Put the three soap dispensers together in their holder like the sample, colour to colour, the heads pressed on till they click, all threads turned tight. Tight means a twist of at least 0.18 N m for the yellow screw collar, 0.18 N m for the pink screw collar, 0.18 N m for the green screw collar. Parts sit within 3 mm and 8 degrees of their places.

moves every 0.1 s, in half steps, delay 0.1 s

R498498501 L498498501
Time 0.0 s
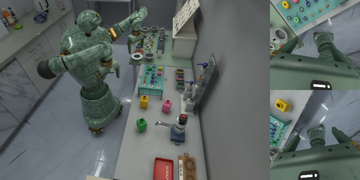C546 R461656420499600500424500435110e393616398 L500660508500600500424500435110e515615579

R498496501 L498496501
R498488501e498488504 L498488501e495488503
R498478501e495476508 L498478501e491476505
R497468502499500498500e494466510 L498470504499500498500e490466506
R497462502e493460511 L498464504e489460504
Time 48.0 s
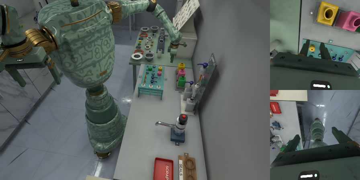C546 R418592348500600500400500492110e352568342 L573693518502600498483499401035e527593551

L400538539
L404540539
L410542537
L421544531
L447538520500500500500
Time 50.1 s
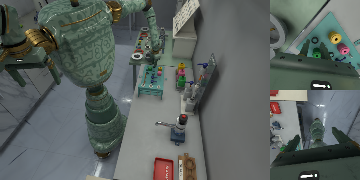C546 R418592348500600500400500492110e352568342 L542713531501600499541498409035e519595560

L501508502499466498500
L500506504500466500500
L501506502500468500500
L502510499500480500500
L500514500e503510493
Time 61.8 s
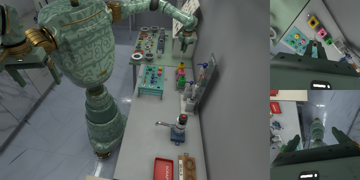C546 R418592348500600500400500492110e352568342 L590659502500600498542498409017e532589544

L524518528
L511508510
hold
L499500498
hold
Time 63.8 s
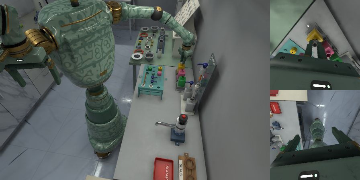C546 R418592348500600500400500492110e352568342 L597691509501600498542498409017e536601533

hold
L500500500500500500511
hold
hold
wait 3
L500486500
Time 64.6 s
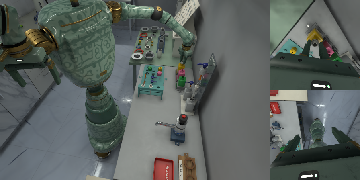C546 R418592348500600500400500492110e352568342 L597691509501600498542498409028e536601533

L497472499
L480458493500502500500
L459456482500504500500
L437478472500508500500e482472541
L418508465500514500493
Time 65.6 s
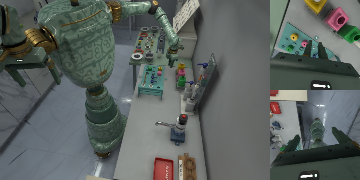C546 R418592348500600500400500492110e352568342 L567692496501600499521498402021e530596545

L427558467500524500500
L437562472500518500500
L450560479500514500500e514524468
L467546487500510500500
L484528493500506500500
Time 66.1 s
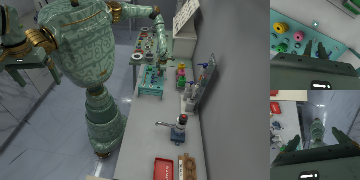C546 R418592348500600500400500492110e352568342 L550709488501600499503499400021e533602539

L495514499
L500504500
hold
hold
L502506503
L504512507
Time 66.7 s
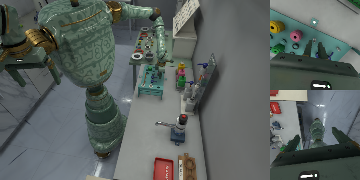C546 R418592348500600500400500492110e352568342 L549711488501600499501499400021e534604537

L503516505
L501518502
L500512500
hold
L500500500
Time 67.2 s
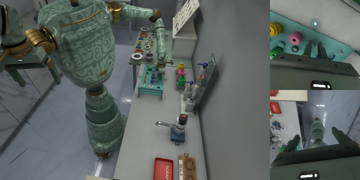C546 R418592348500600500400500492110e352568342 L549716489501600499501499400021e534606536

L500500500500500500487
hold
hold
hold
hold
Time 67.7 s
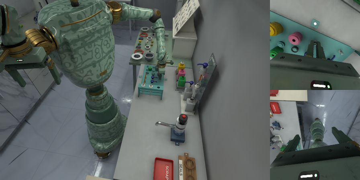C546 R418592348500600500400500492110e352568342 L549716489501600499501499400010e534606535

hold
L500484500
L504468502
L522448510
L547434521
L564432529498500501500
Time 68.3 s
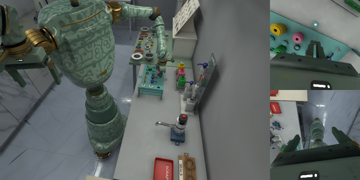C546 R418592348500600500400500492110e352568342 L552709490501600499501499400010e533603539

L576436534
L582440535
L584444536
L588446538
L590450537
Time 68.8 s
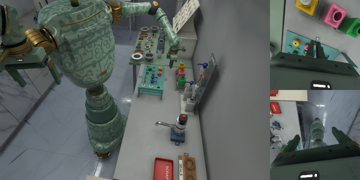C546 R418592348500600500400500492110e352568342 L573691499501600498501498400010e531596545

L587460537
L579470534e522496463
L557486524500500500500e519502465
L534502514
L514508508
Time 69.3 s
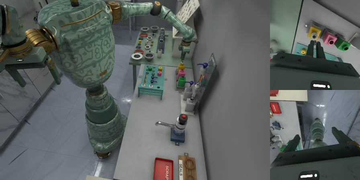C546 R418592348500600500400500492110e352568342 L594682508501600498501498400010e535596538

hold
hold
L500498500
L500500500
L500504500
L500510500
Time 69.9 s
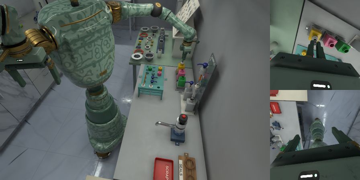C546 R418592348500600500400500492110e352568342 L597683509501600498501498400010e536597536

L500522500
L500530500
L498520501
L498506501
hold
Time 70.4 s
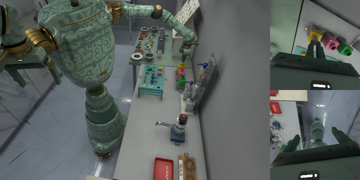C546 R418592348500600500400500492110e352568342 L597688509501600498501498400010e536599534

hold
L500498500500500500511
hold
hold
L500500500
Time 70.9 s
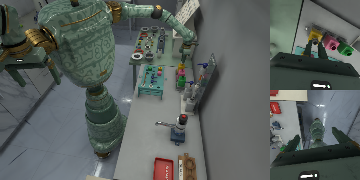C546 R418592348500600500400500492110e352568342 L597688509501600498501498400021e536599534

hold
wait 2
L495488499
L485480498
L455488494
L426498489
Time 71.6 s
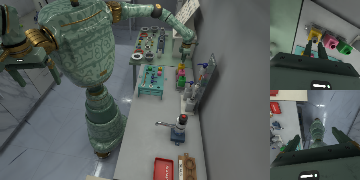C546 R418592348500600500400500492110e352568342 L595686509501600498501498400021e535598536

L409506484
L402514484500500500497
L399520483
L399522483
L399524483
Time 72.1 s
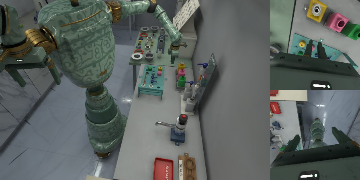C546 R418592348500600500400500492110e352568342 L571689505502600498501498400018e527594550

L401524482
L402526484
L404528483500500500500
L404528483
L404530483
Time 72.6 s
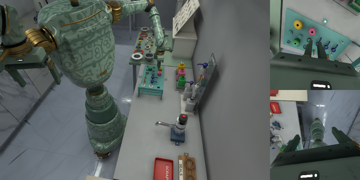C546 R418592348500600500400500492110e352568342 L544696500502600498501498400018e524595554

L412532485
L425532487e516518476
L445526491
L471518494
L487510498
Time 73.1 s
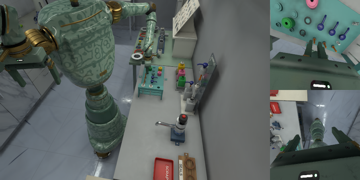C546 R418592348500600500400500492110e352568342 L522704496501600498501498400018e527600550

hold
hold
hold
hold
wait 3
L499506503
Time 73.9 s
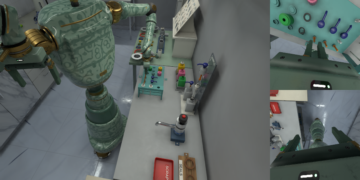C546 R418592348500600500400500492110e352568342 L520705495501600498501498400018e527601549

L499514505
L499518503
L498522501
L501526502
L500526500
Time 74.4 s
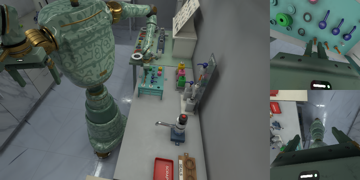C546 R418592348500600500400500492110e352568342 L520710496501600498501498400018e528603547

L500516500
L500506500
hold
hold
L498498501502500499482
hold
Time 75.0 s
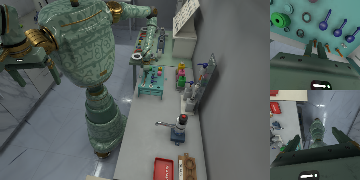C546 R418592348500600500400500492110e352568342 L520713496501600498501498400018e529605545

hold
hold
L500500500
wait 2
L500486500
L505470501
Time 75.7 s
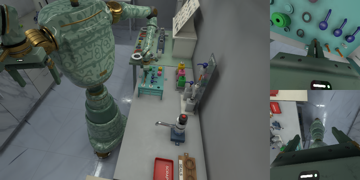C546 R418592348500600500400500492110e352568342 L520713496501600499501499400006e529605545

L528454504
L556444508498500501500
L577444512
L591452516
L596456517
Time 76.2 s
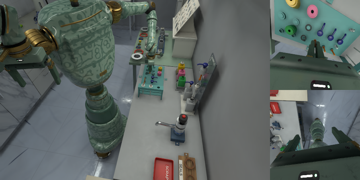C546 R418592348500600500400500492110e352568342 L529702497501600498501498400006e525597553

L598458516
L598460516
L599464518
L601466517
L603466516500500500500
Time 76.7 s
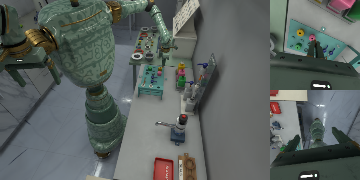C546 R418592348500600500400500492110e352568342 L559690503501600498501498400006e524594554

L601468517
L601470517e529498459
L598474516e533498450
L591480516
L564492513
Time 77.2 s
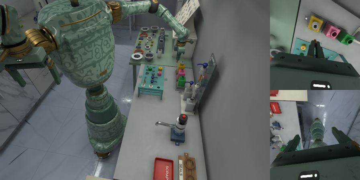C546 R418592348500600500400500492110e352568342 L587681507501600498501498400006e532594544

L537502508
L516502504
hold
hold
hold
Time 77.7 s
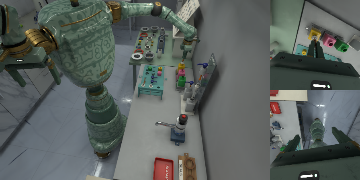C546 R418592348500600500400500492110e352568342 L597680509501600498501498400006e535595537

hold
L498506501
L499510503
L499516503
L498522501
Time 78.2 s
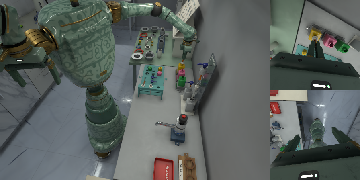C546 R418592348500600500400500492110e352568342 L597682509501600498501498400006e535596536

L499522498
L500518500
hold
hold
hold
L498506501
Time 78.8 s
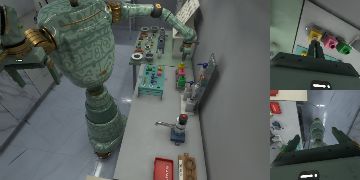C546 R418592348500600500400500492110e352568342 L597685509501600498501498400006e536598535

L498500501500500500513
hold
hold
hold
L500498500
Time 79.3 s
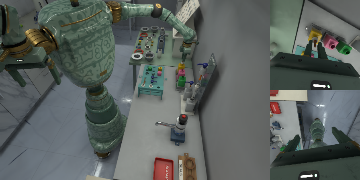C546 R418592348500600500400500492110e352568342 L597685509501600498501498400019e536598535

hold
hold
hold
hold
L498486501
L498470501500498500500
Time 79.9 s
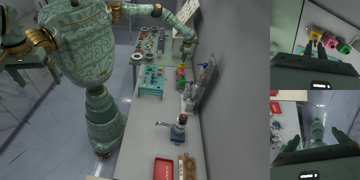C546 R418592348500600500400500492110e352568342 L597685509501600498501498400019e536598535

L496446500500490500500
L485434502500478500500
L453466512499460503500
L423510520499444503526
L416540522500438500500
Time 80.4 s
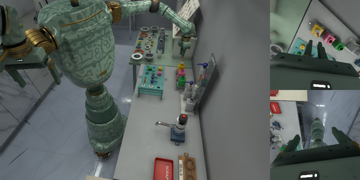C546 R418592348500600500400500492110e352568342 L590674511501600498524498403019e532592544

L417556521500436500500
L421564519498434501500
L425568519498436501500
L428570520498436501500
L430570519500434500500
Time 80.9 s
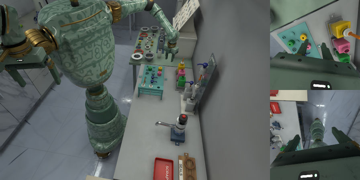C546 R418592348500600500400500492110e352568342 L568691516501600498576498435045e523593556

L438568516500436500500
L448562515498442501500
L464548510498454501500
L481530507500470500500
L492514502500486500500
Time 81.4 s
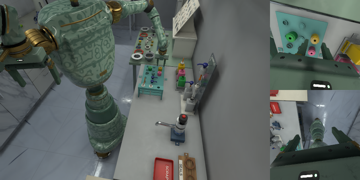C546 R418592348500600500400500492110e352568342 L554708520501600498598499482045e522596556

hold
hold
hold
L503506501
L507512500
L505514501
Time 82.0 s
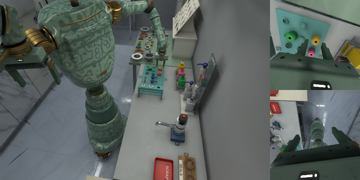C546 R418592348500600500400500492110e352568342 L554709520501600498599499486045e523597555

L502516499
L500522500
L498526501
L500518500
hold
